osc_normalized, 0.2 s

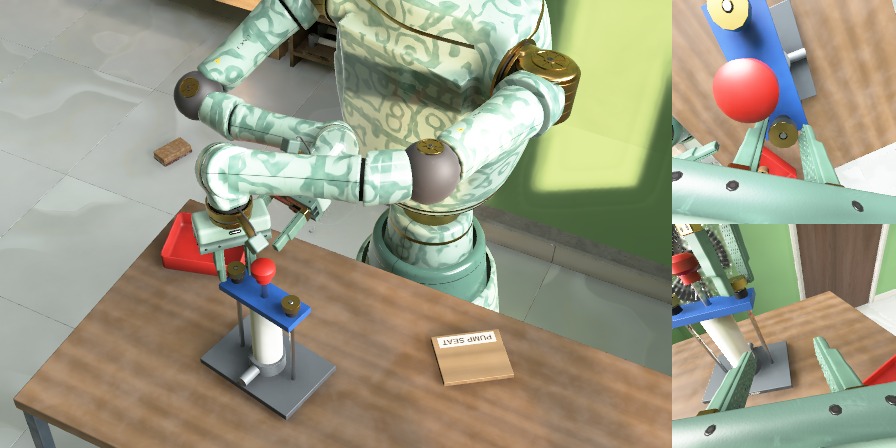R 463 -24 158, 95 6 -31, 7 -100 0, 64. L 580 36 207, -1 0 -100, 87 -49 -1, 35. Base. Camera 1299 878 1394, -53 -47 -70, -67 74 1

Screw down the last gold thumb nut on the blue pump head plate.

[0.000, 0.000, 0.000, 0.000, 0.000, 0.000, -0.16, 0.002, 0.002, 0.003, 0.014, 0.004, 0.659, 0.37, 0.000, 0.000, 0.000]
